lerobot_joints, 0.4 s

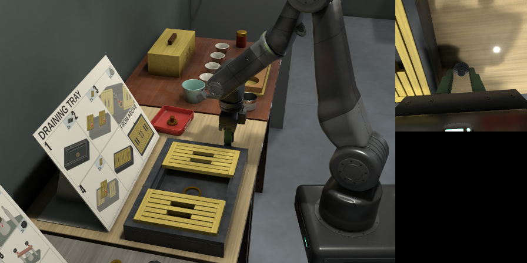R joints 30 29 107 0 43 -16, 357 -244 31, 0 0 -100, -23 -97 0, 33. Torso joints 372. Camera 460 941 864, -1 -83 -56, -100 1 0
{"j1.pos": 29.7, "j2.pos": 29.4, "j3.pos": 107.3, "j4.pos": 0.1, "j5.pos": 43.3, "j6.pos": -16.3, "grip.pos": 30, "t1.pos": 372.5}

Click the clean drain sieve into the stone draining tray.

{"j1.pos": 29.8, "j2.pos": 30.8, "j3.pos": 107.8, "j4.pos": 0.1, "j5.pos": 41.3, "j6.pos": -16.3, "grip.pos": 30, "t1.pos": 372.5}
